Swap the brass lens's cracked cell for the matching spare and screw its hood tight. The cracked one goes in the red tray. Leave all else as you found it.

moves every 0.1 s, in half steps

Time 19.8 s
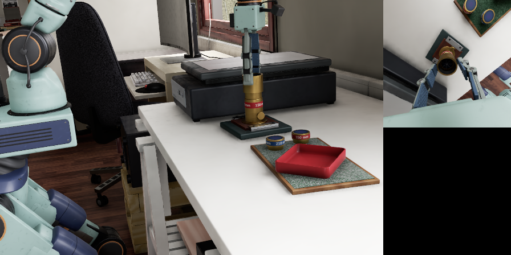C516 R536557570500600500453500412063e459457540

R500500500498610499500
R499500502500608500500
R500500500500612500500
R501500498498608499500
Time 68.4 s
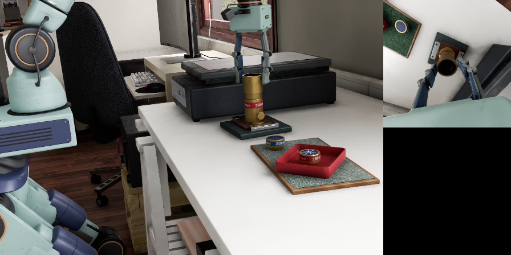C516 R536558569500600500418500557063e456456553

R500500500500390500500
R500502500500388500500
R500502500502388501500e509500469
R498500499501392503500
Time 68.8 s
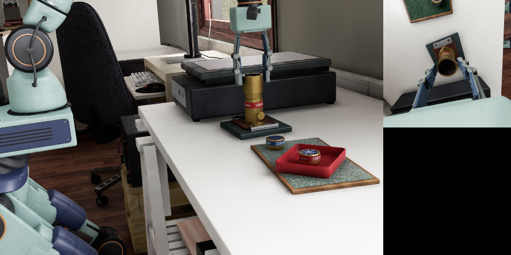C516 R536558569501600500402501478063e457456548

R499500497500392500500
R500502500500390500500
R500500500500388500500
R500500500502390501500
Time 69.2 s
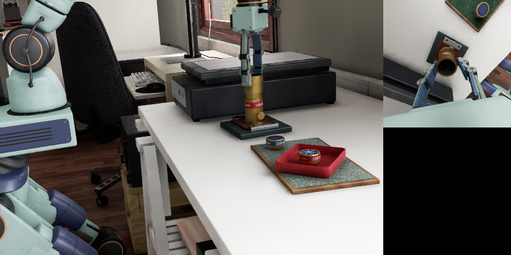C516 R536558569500600500449500414063e459456543

R499500502502390501500
R500500500500392500500
R502500501500390500500e510508472
R500500500502388501500
